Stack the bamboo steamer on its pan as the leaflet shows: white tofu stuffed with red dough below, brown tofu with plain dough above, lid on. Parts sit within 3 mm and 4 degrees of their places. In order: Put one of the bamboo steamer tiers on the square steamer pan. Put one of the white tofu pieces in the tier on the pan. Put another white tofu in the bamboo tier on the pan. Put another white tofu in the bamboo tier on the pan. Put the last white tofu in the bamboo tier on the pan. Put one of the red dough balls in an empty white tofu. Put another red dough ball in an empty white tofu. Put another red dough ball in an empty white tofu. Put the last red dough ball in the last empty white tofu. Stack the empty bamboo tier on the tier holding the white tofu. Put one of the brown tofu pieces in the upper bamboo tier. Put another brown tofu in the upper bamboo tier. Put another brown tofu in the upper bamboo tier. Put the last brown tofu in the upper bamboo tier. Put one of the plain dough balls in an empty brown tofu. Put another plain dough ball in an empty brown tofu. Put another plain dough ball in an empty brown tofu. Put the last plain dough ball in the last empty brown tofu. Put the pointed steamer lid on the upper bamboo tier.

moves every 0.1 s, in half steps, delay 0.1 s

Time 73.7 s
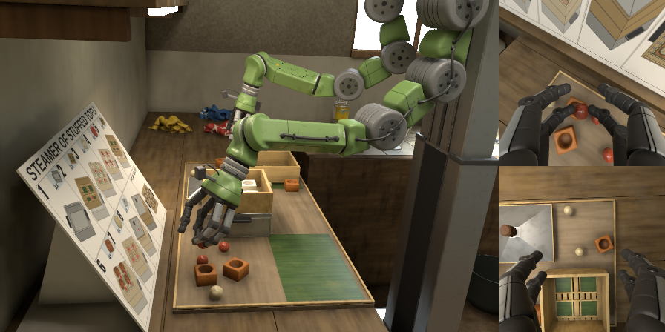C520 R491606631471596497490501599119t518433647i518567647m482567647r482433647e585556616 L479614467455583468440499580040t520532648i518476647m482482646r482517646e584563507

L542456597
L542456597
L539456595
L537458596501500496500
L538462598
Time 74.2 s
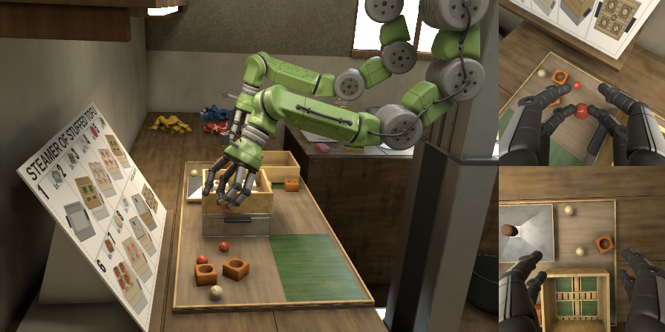C520 R492605631471596497490500599119t518433647i518567647m482567647r482433647e585556616 L491601495455583468440499580040t520532648i518476647m482483647r482516646e594563514

L540466597
L542474597
L539486593
L532498576
L522502554
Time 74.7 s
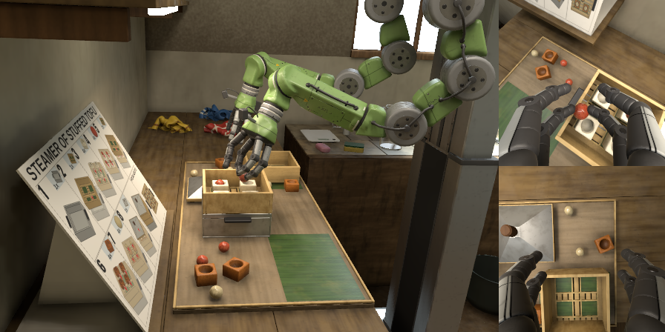C520 R492605631471596497490500599119t518433647i518567647m482567647r482433647e585556616 L499596517456584468440499580040t520532648i518476647m482483647r482516646e600563518

L513502528
hold
hold
hold
L506520500500502500500
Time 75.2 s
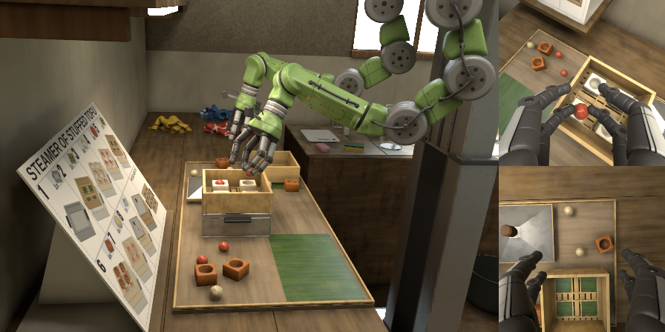C520 R492606631471596497490500599119t518433647i518567647m482567647r482433647e585556616 L502596522456584468440499580040t520532648i518476647m482483647r482516646e600563518

L510544499
L510552497500502500500
L506550498500502500500
L504538499
L502522499
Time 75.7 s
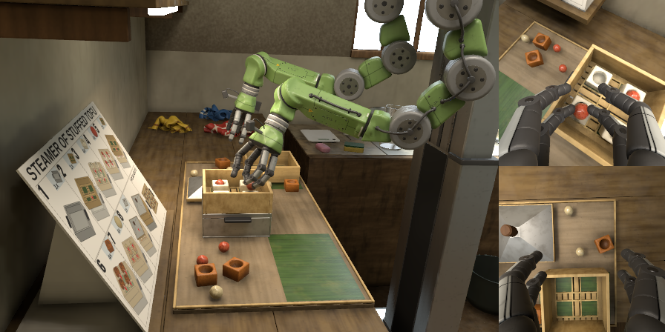C520 R492605631471596497490500599119t518433647i518567647m482567647r482433647e585556616 L503609522456584468441500581040t520532648i518476647m482483647r482516646e603566517

L502510499
hold
hold
hold
L503498497
